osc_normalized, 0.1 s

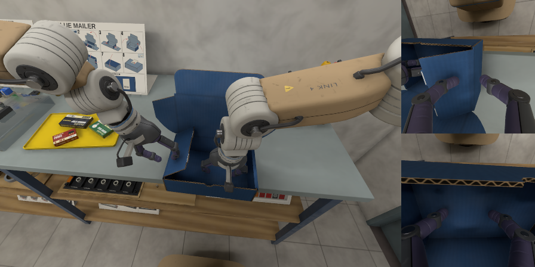R 383 -24 871, 21 7 -98, 0 100 7, 65, tips 0 -41 146, 0 41 147. L 362 133 956, 13 -35 -93, 2 94 -35, 32, tips 0 27 146, 0 -22 145. Base. Head 6 47. Camera 99 11 1345, 68 7 -73, 11 -99 0

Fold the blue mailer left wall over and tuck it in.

[0.000, 0.000, 0.000, 0.000, 0.000, 0.000, -0.14, 0.000, 0.000, 0.000, 0.000, 0.000, 0.000, 0.000, -0.019, -0.038, 0.109, -0.006, 0.000, 0.40, 0.000, 0.000, 0.000, 0.000, -0.009, 0.005, 0.000, 0.000, 0.000, 0.000, 0.000]
